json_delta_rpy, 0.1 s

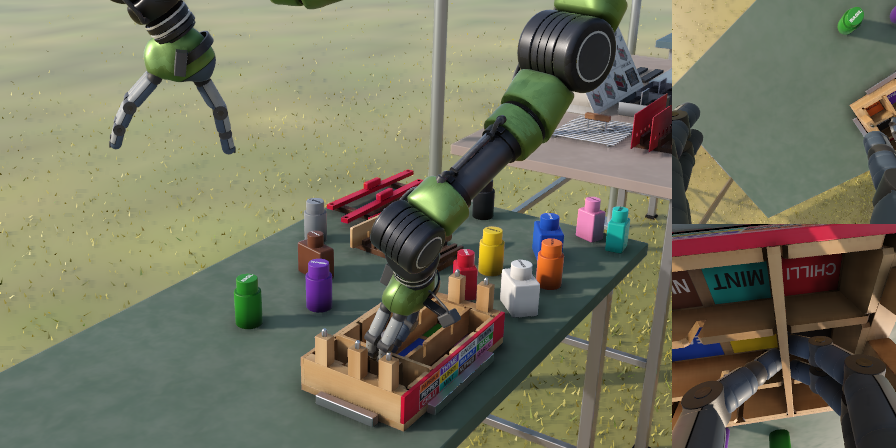R 450 48 838, 29 -4 -96, 43 90 9, 0, tips 0 -8 145, 12 9 146, -12 9 146. L 737 89 1164, 17 -3 -99, -92 -36 -15, 126, tips 0 75 145, 12 -74 147, -12 -74 147. Base. Camera 310 1200 1529, 17 -91 -39, -98 -18 -1

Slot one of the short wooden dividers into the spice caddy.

{"right": {"position": {"x": -0.1, "y": -0.3, "z": -0.7}}}
